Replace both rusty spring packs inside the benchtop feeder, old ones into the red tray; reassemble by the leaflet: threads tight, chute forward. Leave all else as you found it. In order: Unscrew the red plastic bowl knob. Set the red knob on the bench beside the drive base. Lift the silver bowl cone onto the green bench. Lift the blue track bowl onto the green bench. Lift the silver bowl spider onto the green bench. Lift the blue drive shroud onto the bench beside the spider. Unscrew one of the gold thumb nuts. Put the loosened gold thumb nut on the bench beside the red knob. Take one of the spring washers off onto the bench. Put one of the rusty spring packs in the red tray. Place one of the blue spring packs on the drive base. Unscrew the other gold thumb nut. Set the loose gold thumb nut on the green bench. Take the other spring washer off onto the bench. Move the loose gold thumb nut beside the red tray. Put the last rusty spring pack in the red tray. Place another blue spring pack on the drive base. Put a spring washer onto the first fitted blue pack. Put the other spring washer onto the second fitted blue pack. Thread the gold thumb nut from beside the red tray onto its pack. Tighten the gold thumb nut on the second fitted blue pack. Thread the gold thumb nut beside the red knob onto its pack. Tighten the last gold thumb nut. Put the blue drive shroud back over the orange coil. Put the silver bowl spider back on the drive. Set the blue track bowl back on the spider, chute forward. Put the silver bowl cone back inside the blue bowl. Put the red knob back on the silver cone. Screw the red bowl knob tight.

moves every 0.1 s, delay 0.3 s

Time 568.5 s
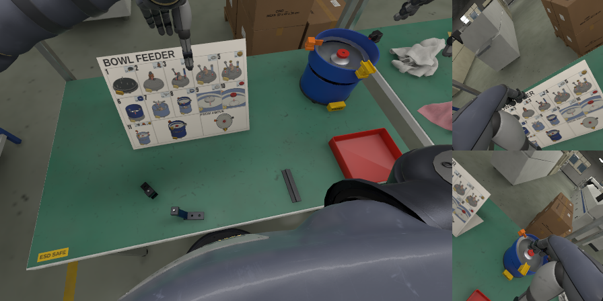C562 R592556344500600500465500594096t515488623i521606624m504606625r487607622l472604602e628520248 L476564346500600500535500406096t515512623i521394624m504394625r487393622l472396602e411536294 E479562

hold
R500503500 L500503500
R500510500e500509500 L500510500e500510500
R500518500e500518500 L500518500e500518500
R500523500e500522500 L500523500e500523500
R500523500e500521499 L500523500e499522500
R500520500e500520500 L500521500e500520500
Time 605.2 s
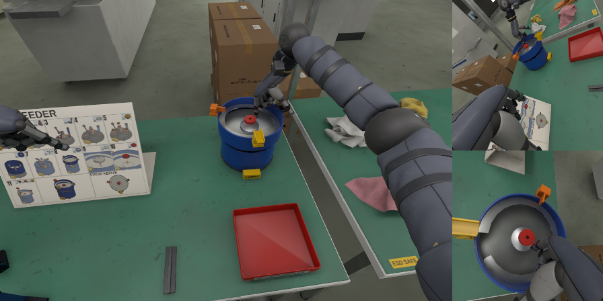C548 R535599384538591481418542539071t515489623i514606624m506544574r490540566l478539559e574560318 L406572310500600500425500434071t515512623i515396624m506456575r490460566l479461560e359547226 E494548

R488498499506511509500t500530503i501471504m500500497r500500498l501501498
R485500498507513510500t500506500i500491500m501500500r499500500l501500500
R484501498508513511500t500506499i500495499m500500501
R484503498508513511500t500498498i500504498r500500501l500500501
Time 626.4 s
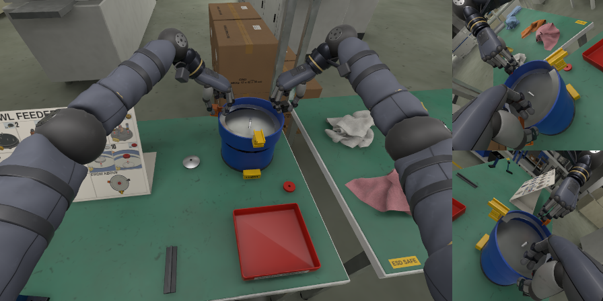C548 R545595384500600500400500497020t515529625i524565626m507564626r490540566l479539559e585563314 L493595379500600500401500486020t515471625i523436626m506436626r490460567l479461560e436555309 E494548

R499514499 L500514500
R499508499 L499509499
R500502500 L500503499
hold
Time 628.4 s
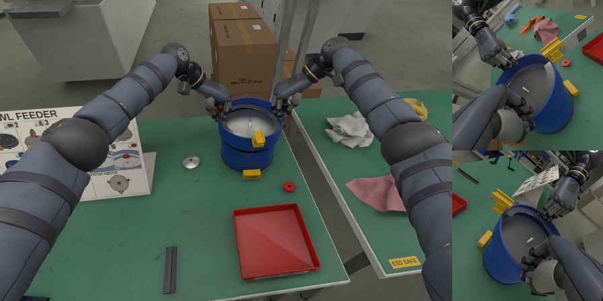C548 R545603384500600499400500497000t515542624i524553626m506552625r491540562l479539556e585566313 L493603379500600501401500486000t515458624i523447626m506447625r491460562l479461556e435560308 E494548

Lr500499497l500500498
Rt509549462r500501498l500501498
R499498499 L500498499
Lr499499498l500499499
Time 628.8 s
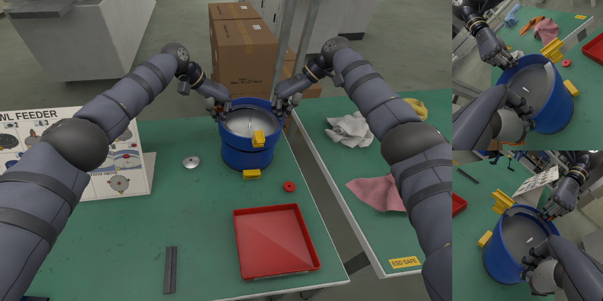C548 R545603384500600499400500497000t515542623i524553626m506552625r490539559l479539553e585566313 L493603379500600501401500486000t516459624i524447626m506448625r490459558l479460553e435560308 E494548

Rr499501499l500501499
hold
Lr500498499l500499499
R500496499r500501499l500501499 L500495499
R500489499 L500489499
R500480499 L500480499
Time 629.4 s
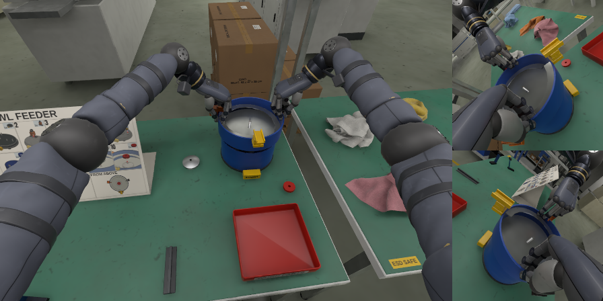C548 R545603383500600499400500497000t515542624i524553626m506552625r490541557l478541552e585566313 L493603379500600501401500486000t516459624i524447626m506448625r490458556l478459552e435560308 E494548

R499470499r500502499 L500471498
R496466496 L497466495
R489469489 L489469488e478487499
R478479479e511501495 L478479479
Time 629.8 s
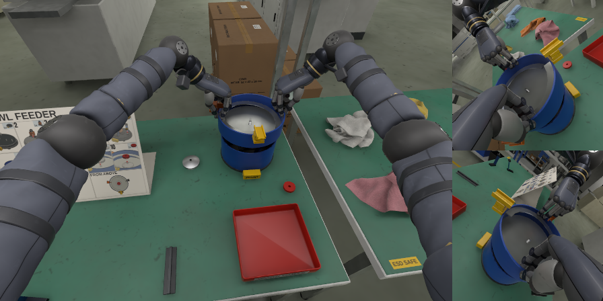C548 R545596383500600499400500497000t515542624i524553626m506552625r490542556l478542551e585563313 L493596379500600500401500486000t516459624i524447626m506448625r490457556l478458551e435556308 E494548

R464490468500499499500 L464491467500499500500
R454499460 L455500458
R451504456500499500500 L451505453499499500500
R451506455500498500500 L452506453499499500500
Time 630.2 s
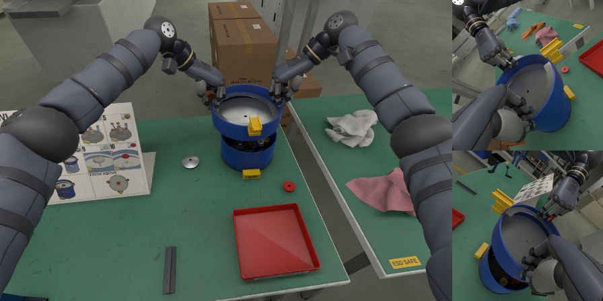C548 R536587376501600500400501496000t515542624i524553626m506552625r490543556l478542551e588563312 L484587371500600501401500486000t516459624i524447626m506448625r490457556l478458551e418555305 E494548

R453508456 L453508454e445510462
R453509457500499501500e495513498 L453509455499499500500e449507458
R453509457500499501500e491512500 L453510455e453506454
R452510457500499500500e486512502 L453511455500499500500e457504450
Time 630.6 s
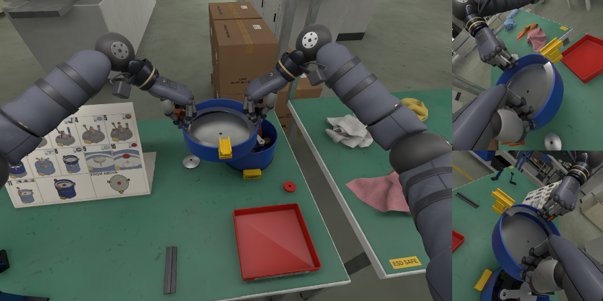C548 R516590358501600500400501495000t515542624i524553626m506552625r490543556l478542551e589571309 L463590352500600501401500484000t516459624i524447626m506448625r490457556l478458551e392561291 E494548

R452512457500498500500e481512503 L453512455500499500500e460502446
R453512457 L453513455499499500500e466498444
R454513457 L454514456499499500500e471493443
R454515458500499500500 L454516456
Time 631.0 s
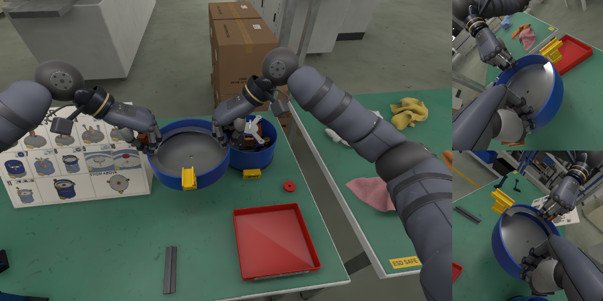C548 R495596340501600500400501493000t515541624i524553626m506552625r490543556l478542551e584577310 L443596333500600501402500482000t516459624i524447626m506448625r490457556l478458551e373563269 E494548

R454516458 L454517457500499501500
R454518458500499501500 L454518457i492530482m497525483
R455519459500498501500 L455520457500499500500
R456522460 L456523458
